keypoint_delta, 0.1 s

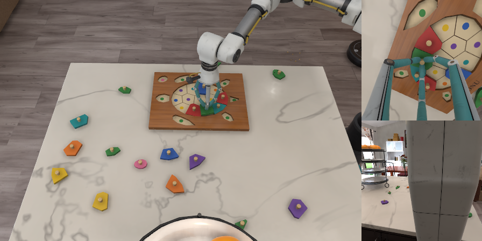R 101 974 803, 1 100 -8, 5 8 100, 9, tips 0 -9 199, 9 6 199, -10 7 199. Base. Camera 1013, 0 80 60, 100 0 0

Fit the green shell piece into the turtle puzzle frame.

R501504490499503524498499506t500509497i486492494m514493495 B500500500
